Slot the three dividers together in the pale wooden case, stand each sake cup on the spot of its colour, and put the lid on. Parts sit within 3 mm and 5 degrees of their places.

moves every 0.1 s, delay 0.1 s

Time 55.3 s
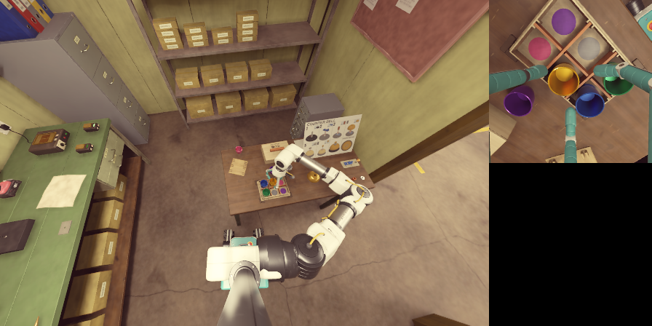C562 R555757352500600499410499457068t500460699i535520699m465520699e626681299

R543499546
R543500546
R542502546
R540506544
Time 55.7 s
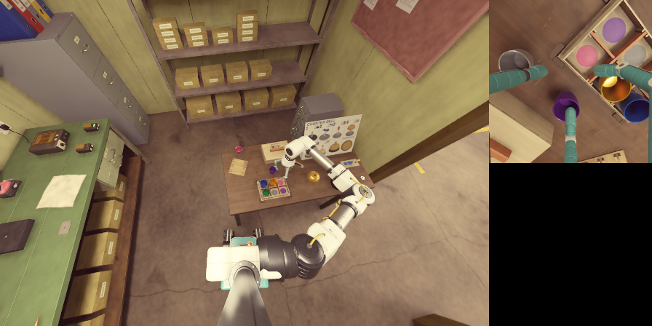C562 R572757370499600499410499457068t500460699i535520699m465520699e626679300

R537511540
R528515529
R517516518
R508512508
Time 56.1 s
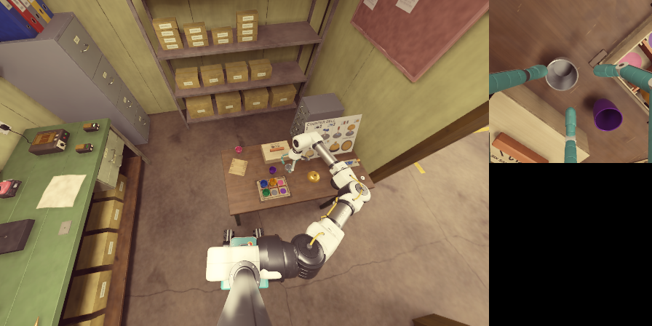C562 R582761381499600499410499457068t500460699i535520699m465520699e623680302

hold
hold
hold
hold
R498509499t500505500i496498500m504497500
